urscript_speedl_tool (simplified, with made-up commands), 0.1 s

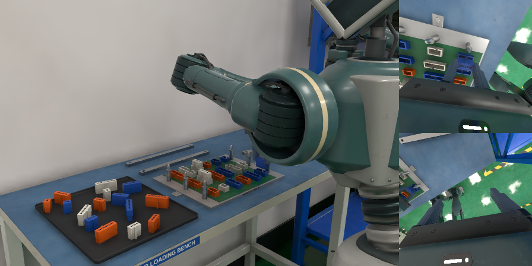R 476 212 1255, 0 100 0, 90 0 43, 110. L 201 418 1122, 0 100 0, 68 0 -74, 35. Base. Camera 483, 0 29 96, 100 -1 0

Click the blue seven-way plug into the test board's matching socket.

right: speedl(in_tool([0.000, 0.000, 0.000, 0.00, 0.00, 0.00]), a=5)
right: rq_move(0)
left: speedl(in_tool([0.001, 0.001, 0.036, 0.00, 0.00, 0.00]), a=5)
left: rq_move(255)
set_base([0.000, 0.000, 0.00])
